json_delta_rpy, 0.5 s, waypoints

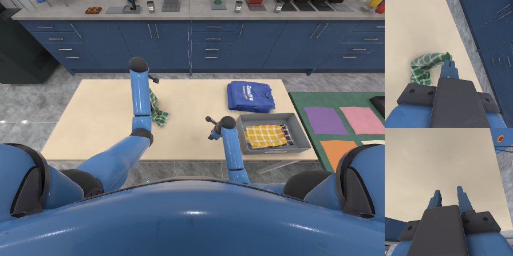R 447 -127 102, 17 20 -96, -88 47 -5, 40. L 725 309 326, 58 33 -75, 75 -57 33, 2. Base. Head 0 62. Camera 95 0 863, 47 0 -88, 0 -100 0

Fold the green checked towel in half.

{"right": {"position": {"x": -0.4, "y": 0.4, "z": 0.4}}, "left": {"position": {"x": 7.9, "y": 52.0, "z": -61.9}, "rotation": {"roll": -5.4, "pitch": 7.3, "yaw": -8.1}, "grip": 0.00}, "base": {"forward": 0.0, "left": -0.4, "turn_left": 0.0}}
